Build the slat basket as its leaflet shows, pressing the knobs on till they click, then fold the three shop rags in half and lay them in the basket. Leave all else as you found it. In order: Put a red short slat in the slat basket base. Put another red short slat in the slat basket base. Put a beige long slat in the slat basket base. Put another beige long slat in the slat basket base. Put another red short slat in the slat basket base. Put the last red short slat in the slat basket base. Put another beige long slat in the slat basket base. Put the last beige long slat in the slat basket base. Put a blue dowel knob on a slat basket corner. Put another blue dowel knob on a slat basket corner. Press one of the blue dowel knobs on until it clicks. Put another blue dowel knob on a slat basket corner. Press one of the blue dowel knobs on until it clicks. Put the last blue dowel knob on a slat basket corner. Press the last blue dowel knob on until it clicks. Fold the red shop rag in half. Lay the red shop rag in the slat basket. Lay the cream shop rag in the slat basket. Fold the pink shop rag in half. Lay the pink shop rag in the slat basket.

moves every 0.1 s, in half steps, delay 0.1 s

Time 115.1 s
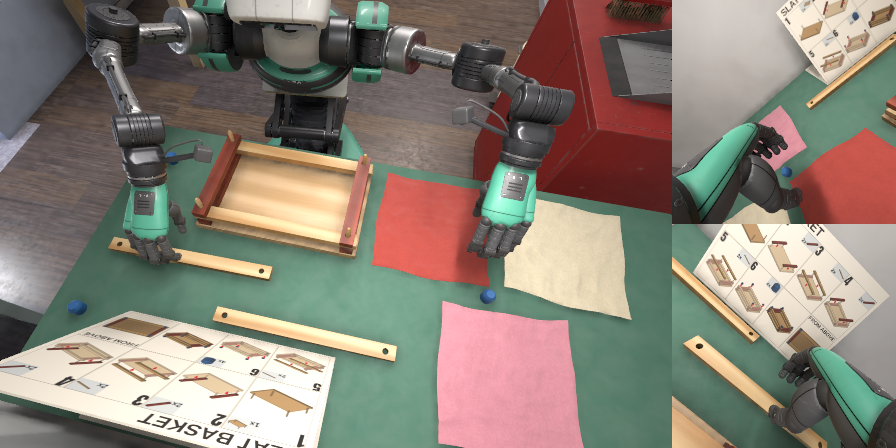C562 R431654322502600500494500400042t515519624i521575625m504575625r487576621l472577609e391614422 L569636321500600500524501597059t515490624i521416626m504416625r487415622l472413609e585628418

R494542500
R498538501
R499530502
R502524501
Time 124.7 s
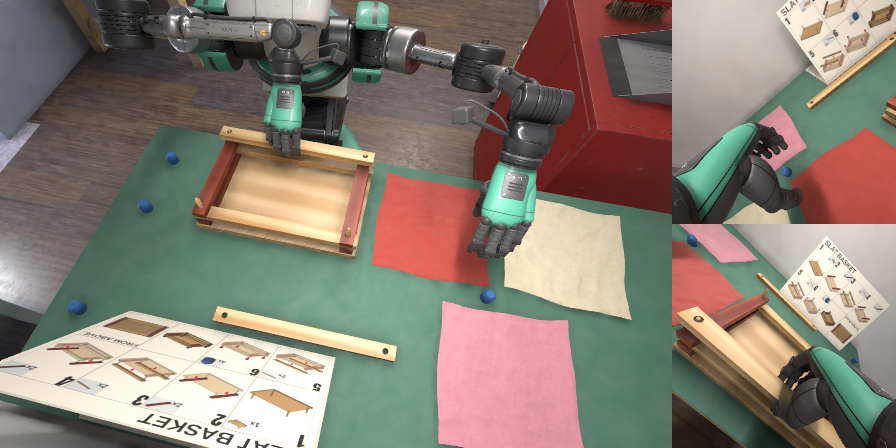C562 R485653384501600500492500400022t515526624i521564625m504563625r487560622l473560610e401607421 L569636321500600500524500597059t515490624i521416626m504416625r487415622l472413609e585628418

hold
hold
Rt499527491r501494498
hold
R500500500
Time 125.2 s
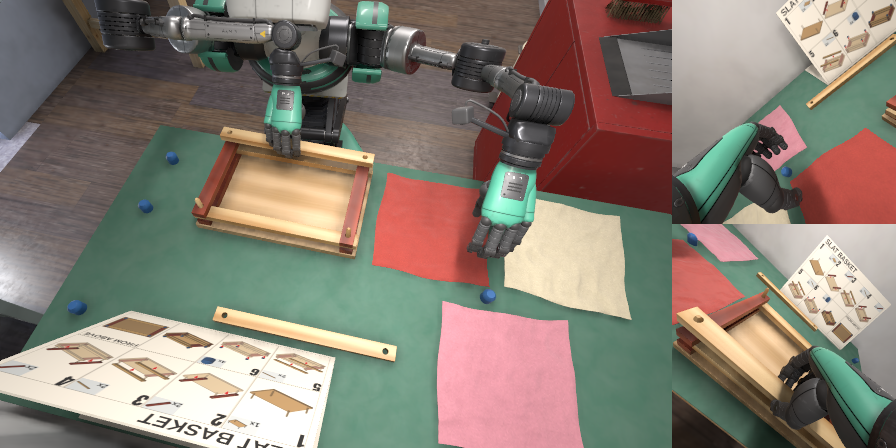C562 R485653384501600500492500400022t515526624i521564625m504563625r487560622l473560610e401607421 L569636321500600500524500597059t515490624i521416626m504416625r487415622l472413609e585628418

R500502500
R499508502
R499510502
R500508500
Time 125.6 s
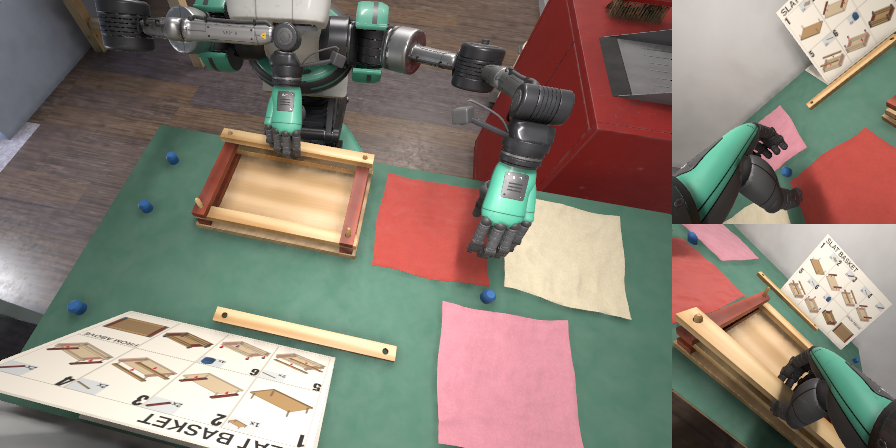C562 R485655385501600500492500400022t515526624i521564625m504562625r487560622l473560610e401608421 L569636321500600500524500597059t515490624i521416626m504416625r487415622l472413609e585628418

R500506500
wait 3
Rt499515497i499492498m500496499r500497499
Rt500501500i500500501m500499500r500500501
Rt500499500i500501500m500501500r500501500l500501500
Rt500499500i500502500m500502500r500502500l500502500
